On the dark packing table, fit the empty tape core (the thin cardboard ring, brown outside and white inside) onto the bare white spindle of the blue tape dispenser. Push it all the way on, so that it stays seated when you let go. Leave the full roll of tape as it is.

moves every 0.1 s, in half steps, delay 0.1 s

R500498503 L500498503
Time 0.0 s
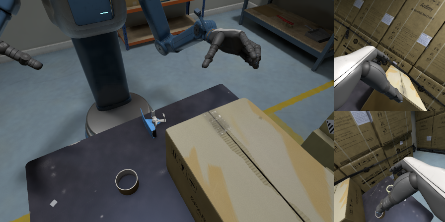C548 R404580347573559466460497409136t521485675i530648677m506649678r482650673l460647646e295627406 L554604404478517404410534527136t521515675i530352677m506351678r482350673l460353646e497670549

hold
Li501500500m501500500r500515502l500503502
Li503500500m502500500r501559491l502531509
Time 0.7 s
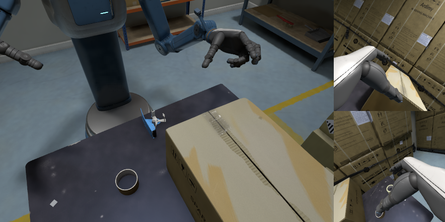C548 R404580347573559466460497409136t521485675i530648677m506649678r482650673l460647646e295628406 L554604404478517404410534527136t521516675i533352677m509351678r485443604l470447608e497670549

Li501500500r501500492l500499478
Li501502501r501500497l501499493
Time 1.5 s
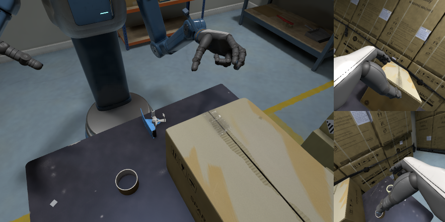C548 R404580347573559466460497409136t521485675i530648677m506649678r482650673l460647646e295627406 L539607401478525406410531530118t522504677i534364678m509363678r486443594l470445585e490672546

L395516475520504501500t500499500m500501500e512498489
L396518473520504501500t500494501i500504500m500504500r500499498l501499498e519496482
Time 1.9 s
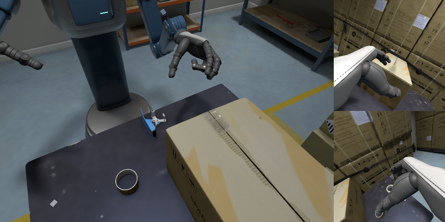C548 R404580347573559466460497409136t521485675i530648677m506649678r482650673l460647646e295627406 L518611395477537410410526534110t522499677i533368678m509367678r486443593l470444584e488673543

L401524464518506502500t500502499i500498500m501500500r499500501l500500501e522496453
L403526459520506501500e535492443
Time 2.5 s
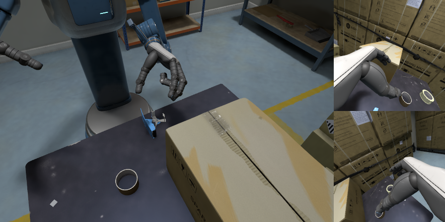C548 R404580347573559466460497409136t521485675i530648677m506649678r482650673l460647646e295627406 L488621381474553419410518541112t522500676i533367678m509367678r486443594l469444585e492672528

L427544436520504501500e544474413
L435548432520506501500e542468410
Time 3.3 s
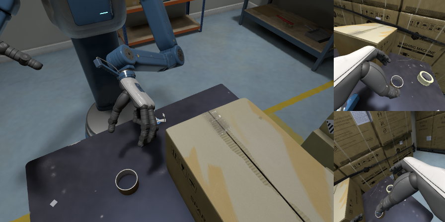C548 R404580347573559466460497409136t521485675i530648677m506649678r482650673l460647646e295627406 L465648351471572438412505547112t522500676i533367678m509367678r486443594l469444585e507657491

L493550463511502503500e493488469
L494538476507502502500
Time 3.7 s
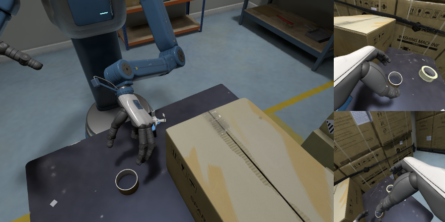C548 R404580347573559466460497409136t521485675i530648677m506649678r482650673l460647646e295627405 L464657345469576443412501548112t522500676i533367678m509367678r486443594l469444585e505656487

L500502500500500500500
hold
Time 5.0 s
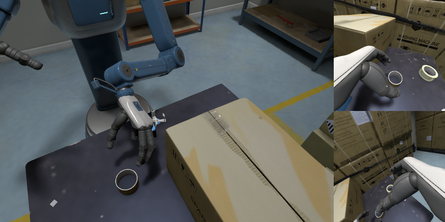C548 R404580347573559466460497409136t521485675i530648677m506649678r482650673l460647646e295627405 L464658344469576443412501548112t522500676i533367678m509367678r486443594l469444585e505656486

L501548463
L503560459500498500500e485496484
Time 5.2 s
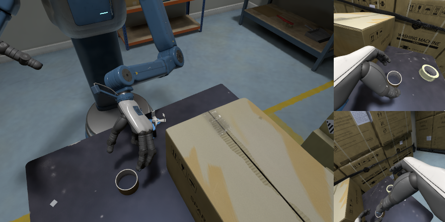C548 R404580347573559466460497409136t521485675i530648677m506649678r482650673l460647646e295627405 L464663340469576443412500548112t522500676i533367678m509367678r486443594l469444585e503656485

L501570463e485498487
L500570470t500497500i500501500m500502500
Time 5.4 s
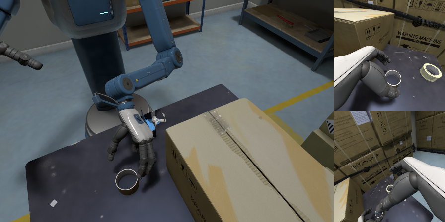C548 R404580347573559466460497409136t521485675i530648677m506649678r482650673l460647646e295627405 L464670335469576443412500548112t522500676i533367678m509367678r486443594l469444585e502655484

L498564483t500495500i500504500m500505500
L498552489
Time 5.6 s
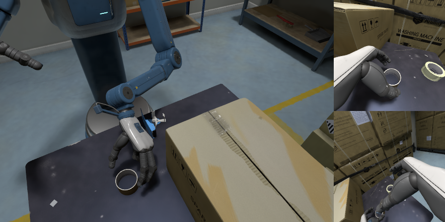C548 R404580347573559466460497409136t521485675i530648677m506649678r482650673l460647646e295627405 L464677333469576444412500548108t522498676i533368678m509369678r486443594l469444585e500656484

L499538496i501500500m500501500
L499526499t500494501i500502500m500502500r500500499l501500499
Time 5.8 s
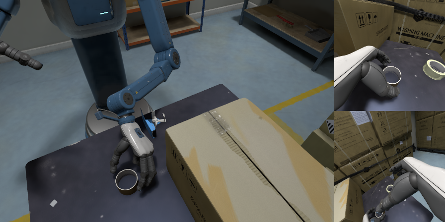C548 R404580347573559466460497409136t521485675i530648677m506649678r482650673l460647646e295627405 L464681332469576443412500548104t522496676i534370678m509371678r486443594l469444585e499657484

L500514503t500499500m500501500r501500500l501500500
Lm500501500
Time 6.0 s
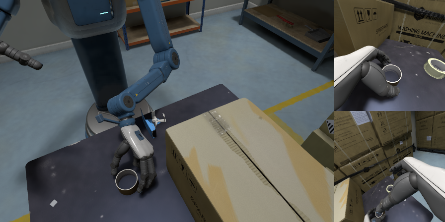C548 R404580347573559466460497409136t521485675i530648677m506649678r482650673l460647646e295627406 L464683332469576443412500548100t522493677i534371678m509372678r486443593l470444584e498657485

L500498503
Lt500498500i500501500m500502500r499500500
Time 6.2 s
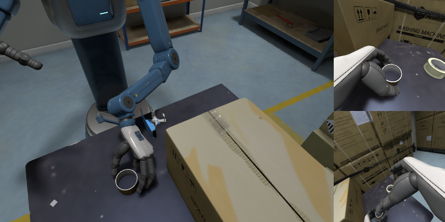C548 R404580347573559466460497409136t521485675i530648677m506649678r482650673l460647646e295627406 L464683332469576443412500548101t522494676i534372678m509372678r487443594l470444585e498657485

Lt500494500i500505500m500505500
hold
Lt500495500i500505500m500505500
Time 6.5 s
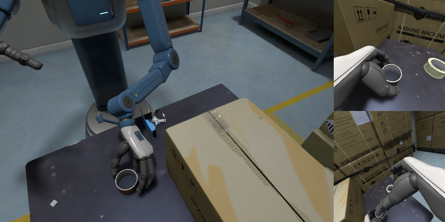C548 R404580347573559466460497409136t521485675i530648677m506649678r482650673l460647646e295627406 L464683332469576443412500548097t522492676i533373678m509374678r486443594l470444585e498657485

Lt500495500i500505500m500505500
Lt500495500i500505500m500505500
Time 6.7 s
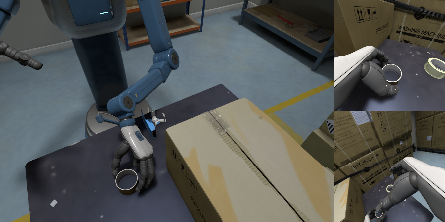C548 R404580347573559466460497409136t521485675i530648677m506649678r482650673l460647646e295627406 L464683332469576443412500548090t522489676i533377678m509377678r486443594l470444585e498657485

Lt500496500i500505500m500505500
Lt500496500i500505500m500505500
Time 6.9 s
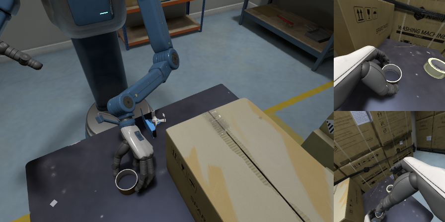C548 R404580347573559466460497409136t521485675i530648677m506649678r482650673l460647646e295627406 L464683332469576443412500548082t522485676i533381678m509381678r486443594l470444585e498657485

Lt499496500i500505500m500505500
Lt499500500i500505500m500501500
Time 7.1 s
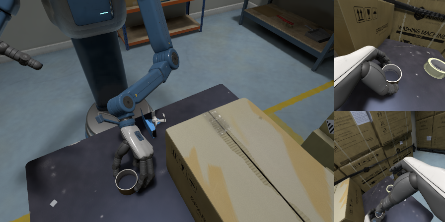C548 R404580347573559466460497409136t521485675i530648677m506649678r482650673l460647646e295627406 L464683332469576443412500548078t521484677i533385678m509385678r486443594l470444585e498657485

Lt500497500i500501500m500501500
Lt501491500i500502500m500503499r500500497l500500497
L501498501t501485499i500505500m500506499r500500496l501500496
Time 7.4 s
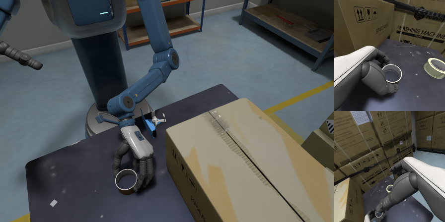C548 R404580347573559466460497409136t521485675i530648677m506649678r482650673l460647646e295627406 L464683332469576443412500548078t521484677i534385678m509385678r486443594l470444585e498657485

Lt501484499i499507500m500507499r500500496
Li499508499m500509498r500500496l501499496
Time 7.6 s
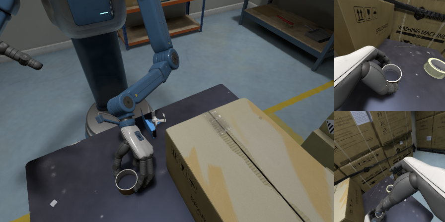C548 R404580347573559466460497409136t521485675i530648677m506649678r482650673l460647646e295627406 L464683332469576443412500548075t522481677i534385678m509385678r486443590l470444581e498657485

Lt501485499i499509499r500500496
Lr500499496l501499497
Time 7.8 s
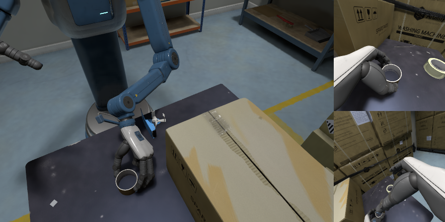C548 R404580347573559466460497409136t521485675i530648677m506649678r482650673l460647646e295627406 L464683332469576443412500548074t522481677i533386678m509386678r486443588l470444579e498657485

Lm500508499r500499496l500499497
hold
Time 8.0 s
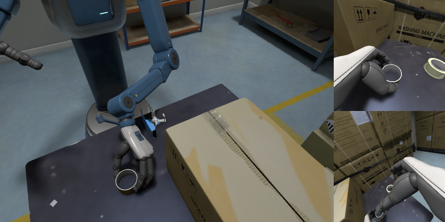C548 R404580347573559466460497409136t521485675i530648677m506649678r482650673l460647646e295627406 L464683332469576443412500548074t522481677i533386678m509386677r486443585l470443577e498657485

L500494503r500499496l500499497
L501476507e512492492
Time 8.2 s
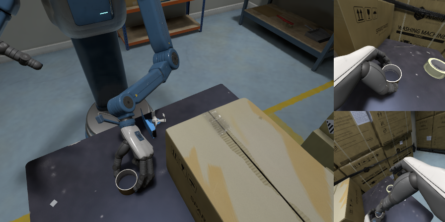C548 R404580347573559466460497409136t521485675i530648677m506649678r482650673l460647646e295627406 L464683332469576443412500548074t522481677i533386678m509386678r486443584l469442576e498657485

L505454514500502500500r500499497l500499497
L514434536500504500500
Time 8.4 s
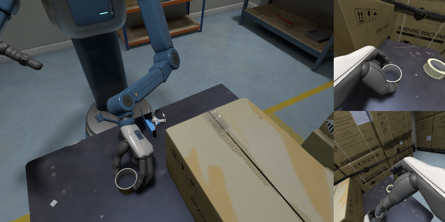C548 R404580347574559466460497409136t521485675i530648677m506649678r482650673l460647646e295627406 L464679333469576443412501548074t522481677i533386678m509386678r486442582l469441574e500657484

L522426559t500484498r499498498l500499498
L528432580500506500500
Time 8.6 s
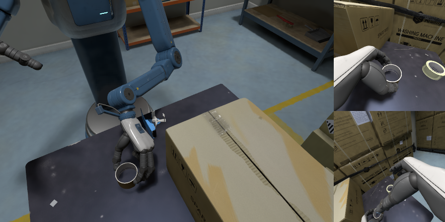C548 R404580347574558466460497408136t521485675i530648677m506649678r482650673l460647646e295627406 L466672338469576443413501549074t522481677i533386678m509386678r486441580l469441573e503657487

L529444590e556502555
L533458598501506499500r500498499e561500563
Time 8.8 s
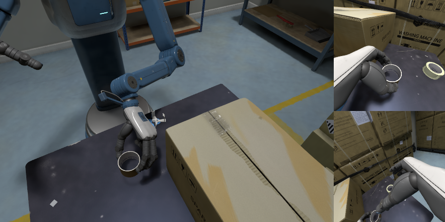C548 R404580347574558466460497408136t521485675i530648677m506649678r482650673l460647646e295627406 L468667345468576444413501550074t521481677i533386678m509386678r486440580l469440572e506657490

L533466600501506499500e560500570
L534474605501506501500e556500579
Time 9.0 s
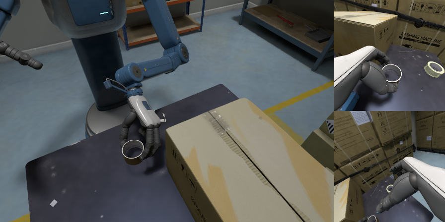C548 R404580347574558466460497408136t521485675i530648677m506649678r482650673l460647646e295627406 L471663355468576444414501551074t521481677i533386678m509386678r486439579l469440572e512657497

L534480605501506501500e556496584
L536486606501506499500e555492588
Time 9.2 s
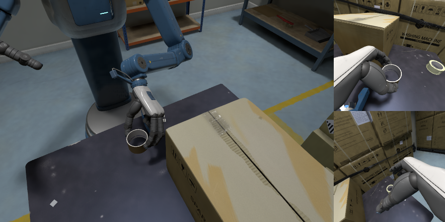C548 R404580347574558466460497408136t521485675i530648677m506649678r482650673l460647646e295628406 L474660368467576445415501553074t521481677i533386678m509386678r486439579l469440572e520658510

L536490606501506499500e554488594
L534496607501506501500e554484600
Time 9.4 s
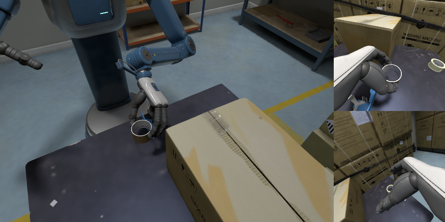C548 R404580347574558466460497408136t521485675i530648677m506649678r482650673l460647646e295627406 L477659376467577445416502554074t521481677i533386678m509386678r486439579l469440572e522657514

L534500607501506501500e555476604
L534506607501506499500e555468610
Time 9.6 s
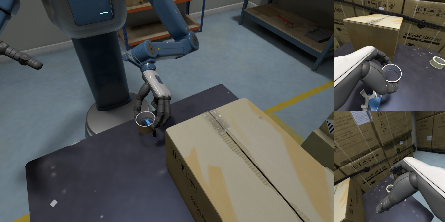C548 R404580347574558466460497408136t521485675i530648677m506649678r482650673l460647646e295628406 L480659386465576446417502555074t521481677i533386678m509386678r486439579l469440572e528656525

L534510605501506499500e552462612
L530518592e544462601
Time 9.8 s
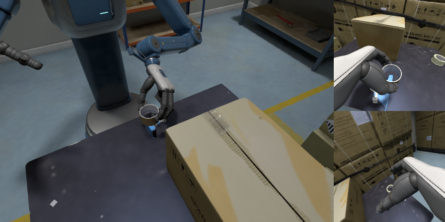C548 R404580347574558466460497408136t521485675i530648677m506649678r482650673l460647646e295627406 L484660400465577446418502557074t521481677i533386678m509386678r486439579l469440572e535651542

L524522573501504501500
L515524549
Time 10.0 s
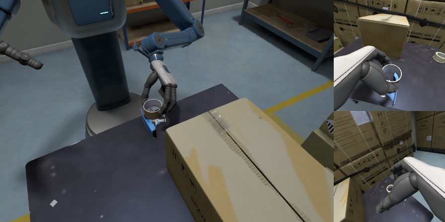C548 R404580347574558466460497408136t521485675i530648677m506649678r482650673l460647646e295628406 L486662407464577447419502558074t521481677i533386678m509386678r486439579l469440572e539647551

L510522529
L504516513
